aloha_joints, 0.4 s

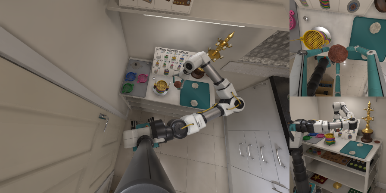R joints 97 82 -80 112 -84 105 -15, 390 -382 220, 0 0 -100, -70 -72 0, 69, tips 0 -40 199, 36 21 199, -35 21 199. Torso joints 378. Base. Camera 48 -21 1015, 33 -5 -94, -17 -99 -1
[1.696, 1.431, -1.389, 1.952, -1.458, 1.829, -0.264, 0.39, 0.000, -0.040, 0.199, 0.036, 0.021, 0.199, -0.035, 0.021, 0.199, 0.378, 0.000, 0.000, 0.000]

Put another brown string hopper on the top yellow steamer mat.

[1.677, 1.136, -1.378, 1.877, -1.457, 1.813, 0.074, 0.31, 0.000, -0.033, 0.198, 0.026, 0.016, 0.198, -0.026, 0.016, 0.198, 0.378, 0.000, 0.000, 0.000]
